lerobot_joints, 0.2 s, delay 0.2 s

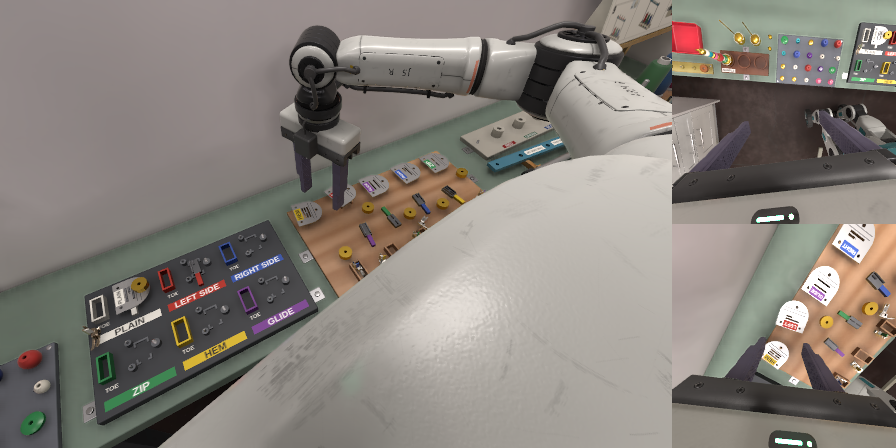R joints 70 58 -75 98 -100 89 117, 467 -322 49, 0 1 -100, -98 -20 0, 67. L joints 0 120 14 105 122 -94 20, 357 421 304, 0 0 -100, 0 -100 0, 128. Torso joints 359. Base. Head -42 52. Camera 126 -50 511, 46 -41 -79, -67 -74 0
{"right_j1.pos": 69.9, "right_j2.pos": 58.4, "right_j3.pos": -75.4, "right_j4.pos": 98.2, "right_j5.pos": -100.5, "right_j6.pos": 88.5, "right_j7.pos": 117.1, "right_grip.pos": 52, "left_j1.pos": -0.5, "left_j2.pos": 119.6, "left_j3.pos": 14.3, "left_j4.pos": 105.1, "left_j5.pos": 122.2, "left_j6.pos": -93.9, "left_j7.pos": 20.3, "left_grip.pos": 100, "t1.pos": 359.2, "forward.pos": 0.0, "left.pos": 0.0, "turn_left.pos": 0.0, "pan.pos": -42.1, "tilt.pos": 52.1}

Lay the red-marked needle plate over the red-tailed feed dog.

{"right_j1.pos": 68.4, "right_j2.pos": 62.4, "right_j3.pos": -74.5, "right_j4.pos": 95.2, "right_j5.pos": -100.4, "right_j6.pos": 87.2, "right_j7.pos": 121.3, "right_grip.pos": 52, "left_j1.pos": -0.5, "left_j2.pos": 119.7, "left_j3.pos": 14.3, "left_j4.pos": 105.1, "left_j5.pos": 122.2, "left_j6.pos": -93.9, "left_j7.pos": 20.3, "left_grip.pos": 100, "t1.pos": 359.2, "forward.pos": 0.0, "left.pos": 0.0, "turn_left.pos": 0.0, "pan.pos": -42.1, "tilt.pos": 52.1}
